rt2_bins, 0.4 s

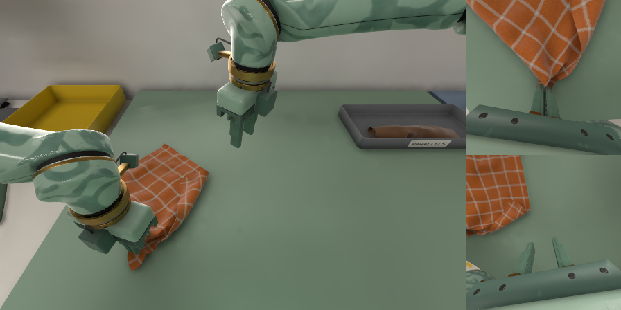R 531 -19 1012, 11 6 -99, 82 -57 6, 36. L 359 177 895, 1 0 -100, -30 -95 -1, 2. Base. Head 0 44. Camera 187 0 1286, 72 0 -69, 0 -100 0

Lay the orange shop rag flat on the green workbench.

0 129 139 127 130 127 137 172 120 129 128 128 128 127 255 128 128 128 128 128
